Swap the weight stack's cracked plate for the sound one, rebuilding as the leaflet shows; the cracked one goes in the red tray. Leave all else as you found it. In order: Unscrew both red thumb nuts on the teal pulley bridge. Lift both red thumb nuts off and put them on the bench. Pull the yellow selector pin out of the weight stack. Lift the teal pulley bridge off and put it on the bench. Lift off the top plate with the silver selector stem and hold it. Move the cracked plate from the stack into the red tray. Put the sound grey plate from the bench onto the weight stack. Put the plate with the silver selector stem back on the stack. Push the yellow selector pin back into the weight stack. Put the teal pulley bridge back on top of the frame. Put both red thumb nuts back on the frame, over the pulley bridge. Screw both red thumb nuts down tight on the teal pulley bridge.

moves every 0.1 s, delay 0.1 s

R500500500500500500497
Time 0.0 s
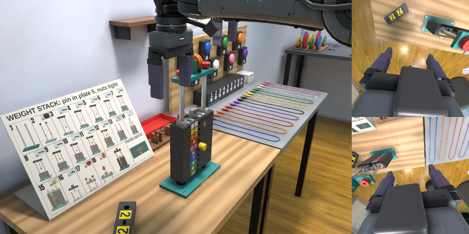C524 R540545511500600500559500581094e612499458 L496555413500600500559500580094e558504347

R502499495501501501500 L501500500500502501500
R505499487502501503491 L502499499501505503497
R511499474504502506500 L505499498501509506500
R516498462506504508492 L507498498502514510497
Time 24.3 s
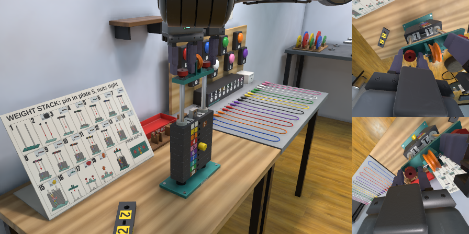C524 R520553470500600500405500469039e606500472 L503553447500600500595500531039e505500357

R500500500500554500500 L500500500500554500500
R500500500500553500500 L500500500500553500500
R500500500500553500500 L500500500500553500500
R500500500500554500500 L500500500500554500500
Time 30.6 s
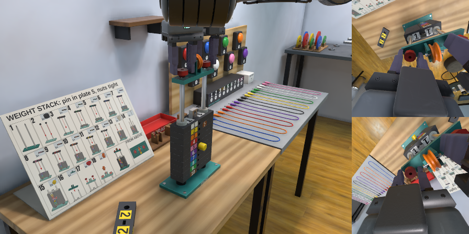C524 R520553470500600500405500469039e606500472 L502553447500600500595500531039e506500357

R500500500501554500500 L500500500500554501500
R500500500501554500500 L500500500500554501500
R500500500500554501500 L500500500500554500500
R500500500500554501500 L500500500500554500500
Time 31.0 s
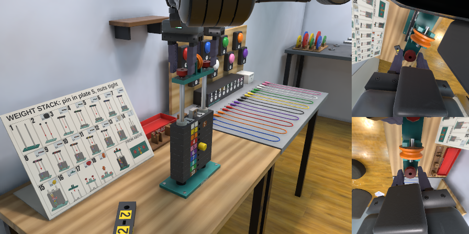C524 R520553470501600500413500549039e608500479 L502553447500600500587500451039e511500357

R500500501500554500500 L500500500500554500500
R500500500500554500500 L499500500500553500500
R501500499500554500500 L500500500500554500500
R500500500500554500500 L500500500500554500500
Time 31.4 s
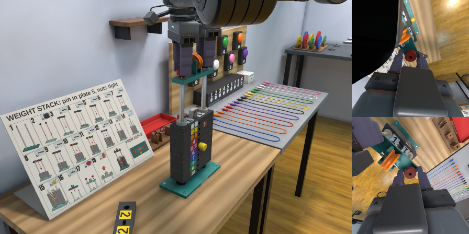C524 R520553470500600500477500597039e609500486 L503553447500600500523500403039e518500359

R500500500500553500500 L500500500500553500500
R500500500500553500500 L500500500500553500500
R500500500500552500500 L500500500500553500500
R500500500500547500500 L500500500500547500500
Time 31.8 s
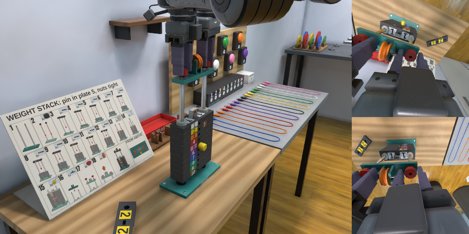C524 R520553470500600500556500583039e608500492 L503553447500600500445500417039e524500363

R500500500500539500500 L500500500500539500500
R500500500500528500500 L500500500500528500500
R500500500500518500500 L500500500500518500500
R500500500500509500500 L500500500500508500500
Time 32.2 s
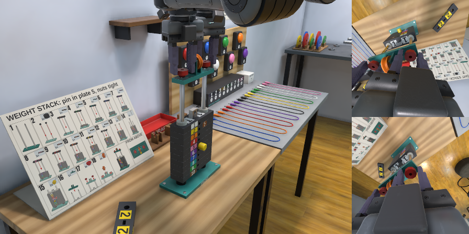C524 R520553470500600500593500538039e606500495 L503553447500600500407500463039e528500366

L500500500500502500500
hold
R500500500500499501461 L500500500500500500461
hold
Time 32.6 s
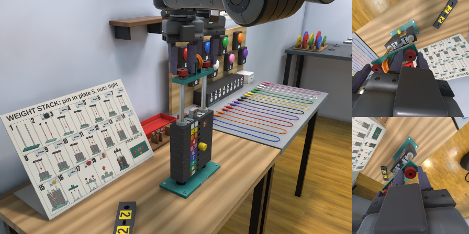C524 R520553470501600500595499530039e605500496 L503553447500600500405500470039e529500367

R500500500500500500500
hold
hold
hold
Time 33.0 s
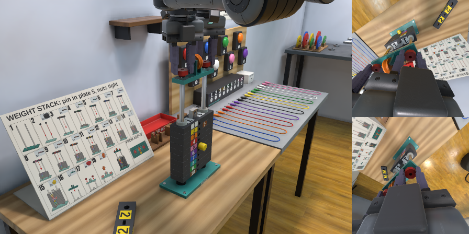C524 R520553470500600500595500530030e606500496 L503553447500600500405500470030e529500367

hold
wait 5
R500500500500483500500 L501500500500483500500
R500500500500466500500 L501500500500466500500
R500500500500455500500 L501500501500455500500
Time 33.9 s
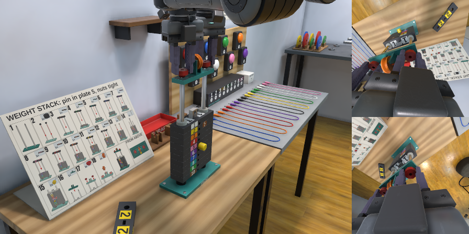C524 R520553470500600500588500547030e606500495 L503553447500600500411500454030e528500366

R500500500500449500500 L501500501500449500500
R500500500500447500500 L501500501500446500500
R501500500500446500500 L501500501500445500500
R501500500500446500500 L501500501500445500500
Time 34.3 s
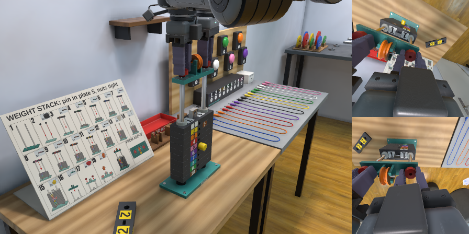C524 R520553470500600500531500595030e608500490 L502553447500600500468500405030e523500362

R501500500500446500500 L501500501500446500500
R501500501500446500500 L501500501500446500500
R501500501500446500500 L501500501500445500500
R501500501500446500500 L501500501500445500500
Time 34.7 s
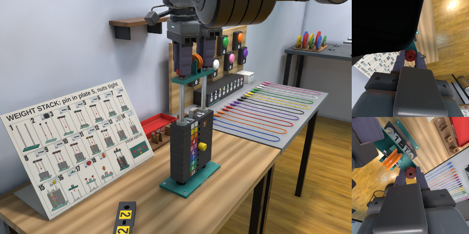C524 R520553470500600500452500588030e609500484 L502553447500600500548500412030e517500358

R501500501500446500500 L501500501500446500500e483500496
R500500501500446500500 L501500501500447500500
R500500501500446500500 L501500501500446500500
R500500501500447500500 L501500501500446500500
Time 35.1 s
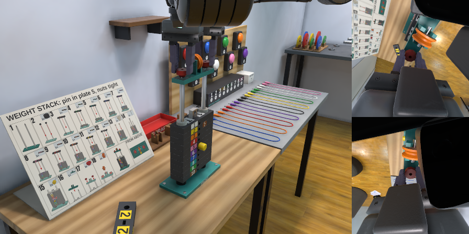C524 R520553470500600500403500524030e608500477 L503553447500600500597500476030e510500357

R500500501500447500500e493501483 L501500501500446499500
R500500501500446500500 L501500501500446499500
R500500501500446500500 L501500501500446500500
R500500501500446500500 L501500501500446500500
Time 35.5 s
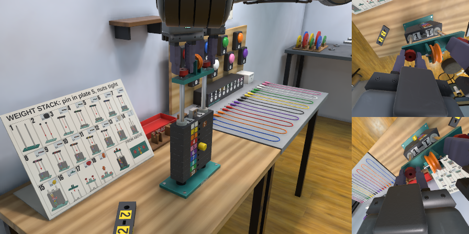C524 R520553470500600500417500445030e606500470 L503553447500600500584500555030e504500357

R499500501500447500500 L501500501501447500500
R499500501500453500500 L501500501501453500500
R499500501500462500500 L501500501500462500500
R499500501500472500500 L501500501500472500500
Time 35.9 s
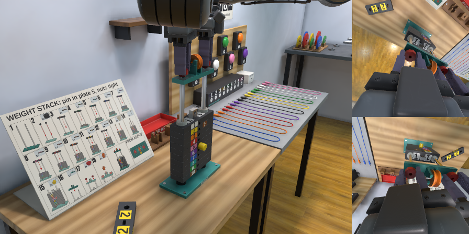C524 R520553470500600500476500403030e602500464 L503553447500600500524500597030e498500358

R499500501500482500510 L501500501501482500510
R499500501500491500509 L501500501500491500509
hold
hold
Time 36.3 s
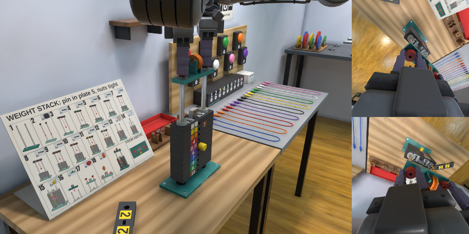C524 R520553470500600500500500400034e601500461 L503553447500600500500500600031e496500359

hold
hold
R500500499500503500500 L499500500500503500500
R500500500500516500500 L499500500500516500500
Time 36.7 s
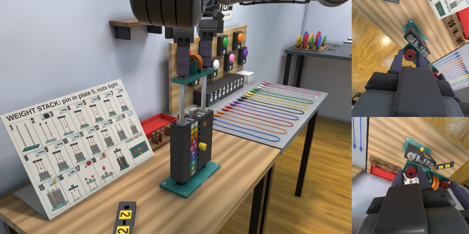C524 R520553470500600500499500400039e600500461 L503553447500600500501500600039e496500360

R500500500500531501500 L500500500500531500500
R500500500500542501500 L501500500500542500500
R500500500500548500500e506500511 L500500500500548500500
R500500500500550500500 L499500500500550500500
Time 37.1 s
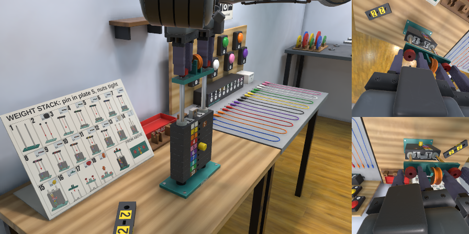C524 R520553470500600500451500413039e603500465 L503553447500600500549500587039e499500358

R500500500500551500500 L500500500500551500500
R501500501500551500500 L501500500500551500500
R500500500500551500500 L500500500500551500500
R500500499500551500500 L499500500500551500500
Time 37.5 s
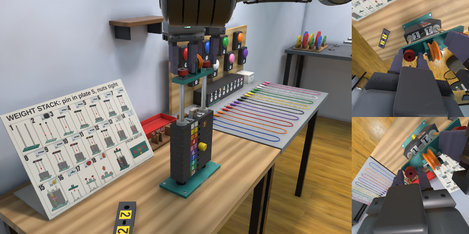C524 R520553470500600500404500472039e606500471 L503553447500600500596500528039e505500357

R500500500500551500500 L500500500500551500500
R500500500500551500500 L500500500500551500500
R500500500500551500500 L500499500500551500500
R500500500500551500500 L500500500500551500500e510501502
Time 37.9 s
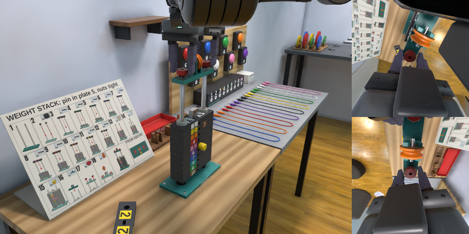C524 R520553470500600500412500548039e608500477 L503553447500600500588500452039e511500357

R500500500500551500500 L500500500500551500500
R499500500500551500500 L500500500500551500500
R500500500500551500500 L500500500500550500500
R500500500500551500500 L500500500500550500500
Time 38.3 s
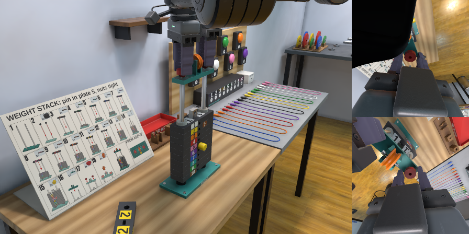C524 R520553470500600500471500596039e609500483 L503553447500600500529500404039e517500358

R500500500500549500500 L500500500500550500500
R500500500500543500500 L500500500500544501500
R500500500500536500500 L500500500500536501500
R500500500500527500500 L499500500500526500500
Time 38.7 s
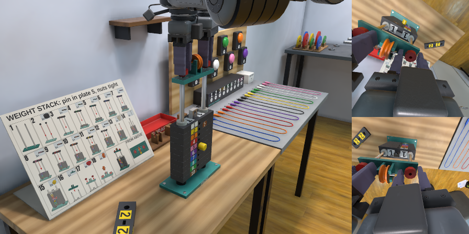C524 R520553470500600500540500592039e608500489 L503553447500600500460500408039e521500361

R501500500500517500500 L500500500500517499500
R500500500500508500500 L500500500500509500500
hold
hold
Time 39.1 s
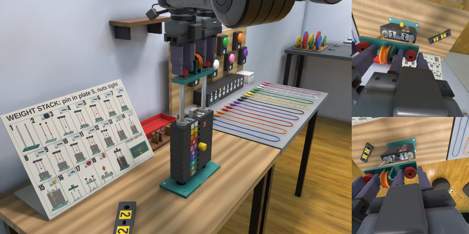C524 R520553470500600500559500580039e608500491 L503553447500600500440500420039e524500362

R501500500500500500461 L501500500500499500461
hold
R500500500
hold
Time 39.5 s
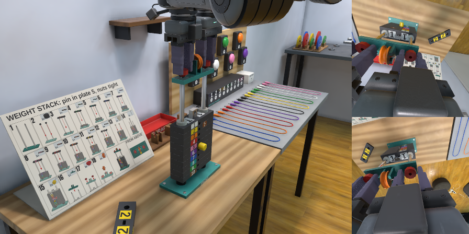C524 R520553470500600500559500580033e608500491 L503553447500600500441500419030e523500362

hold
hold
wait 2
R500500501500484500500 L500500501500484499500
R500500501500467500500 L500500501500467499500
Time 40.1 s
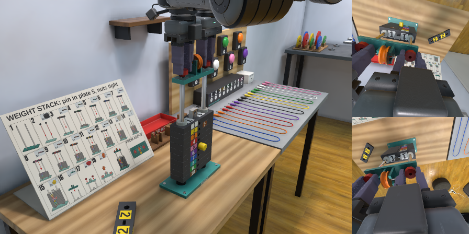C524 R520553470500600500557500582030e608500491 L503553447500600500443500418030e523500362

R500500501500456500500 L500500501500457500500
R500500501500450500500 L500500501500451500500
R500500501500448500500 L500500501501448500500
R500500501500448500500 L500500501501447500500
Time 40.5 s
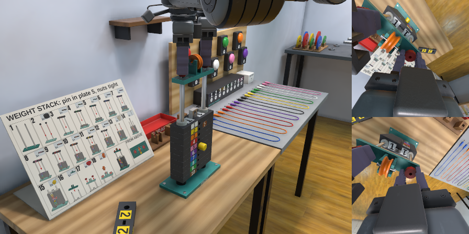C524 R520553470500600500491500600030e609500486 L503553447500600500508500400030e520500360

R500500501500448500500 L500500501500447500500
R500500501500448500500 L500500501500448500500
R500500501500448500500 L500500501500448500500
R500500501500447500500 L500500501500447500500
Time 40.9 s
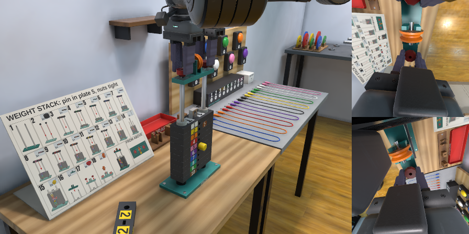C524 R520553470500600500423500563030e609500480 L503553447500600500577500436030e514500358

R500500501500447500500 L501500500500447500500
R500499501500448500500 L501500500500448500500
R500499501500448500500 L501499500500448500500
R500499501500448500500 L501499500500448500500
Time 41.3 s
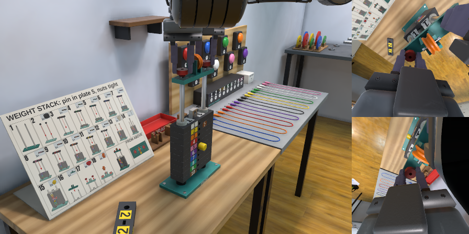C524 R520553470500600500401500488030e607500474 L503553447500600500599500512030e508500357

R500498501500448500500 L501498500500448500500
R500497501500448500500 L501498500500447500500
R500497501500448500500 L501497501500447500500
R500496501500449500500 L501497501500449500500
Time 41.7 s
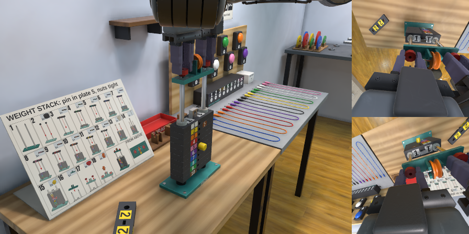C524 R520553470500600500439500421030e604500468 L502553447500600500561500580030e502500357

R500496501500454500500 L501496501500455500500
R500495501500462500500e490497480 L501496501500463500500
R500495500500473500500 L501496501500473500500
R500499499500483499500 L500499500500482500500
